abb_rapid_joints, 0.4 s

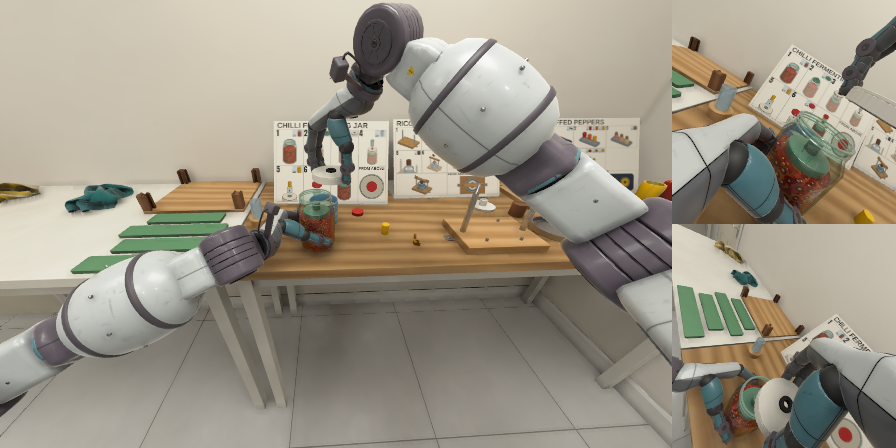R joints 122 14 -56 92 -106 88 -164, 749 159 214, 0 -1 -100, 56 83 0, 80, tips 21 6 153, 30 107 154, 6 107 154. L joints 65 57 -32 134 17 -66 126, 738 200 46, 61 -64 -47, -72 -69 0, 89, tips 22 -2 155, 30 -111 155, 6 -112 155. Torso joints 271. Camera 267 22 381, 82 21 -53, 25 -97 0
T_ROB_R: MoveAbsJ [121.6,14.0,-55.8,92.2,-106.3,88.0,-163.7], vmax, fine, tool0;
T_ROB_R: g_MoveTo 80.0;
T_ROB_R: Set_thumb [21.4,6.4,153.3];
T_ROB_R: Set_index [30.1,106.8,154.3];
T_ROB_R: Set_middle [5.7,106.8,154.2];
T_ROB_L: MoveAbsJ [65.0,57.1,-31.6,134.4,16.6,-66.0,126.1], vmax, fine, tool0;
T_ROB_L: g_MoveTo 89.3;
T_ROB_L: Set_thumb [22.0,-1.5,155.4];
T_ROB_L: Set_index [29.8,-110.9,155.0];
T_ROB_L: Set_middle [5.8,-111.6,154.7];
Set_torso [271.2];

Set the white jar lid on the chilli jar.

T_ROB_R: MoveAbsJ [123.1,12.4,-61.7,91.7,-105.3,82.4,-161.7], vmax, fine, tool0;
T_ROB_R: g_MoveTo 65.0;
T_ROB_R: Set_thumb [23.5,44.5,148.5];
T_ROB_R: Set_index [29.2,81.5,151.5];
T_ROB_R: Set_middle [6.5,92.5,152.2];
T_ROB_L: MoveAbsJ [65.2,57.2,-31.5,134.4,17.2,-65.8,126.0], vmax, fine, tool0;
T_ROB_L: g_MoveTo 74.6;
T_ROB_L: Set_thumb [22.7,-31.8,156.9];
T_ROB_L: Set_index [29.6,-86.3,154.0];
T_ROB_L: Set_middle [5.8,-98.0,153.5];
Set_torso [270.2];
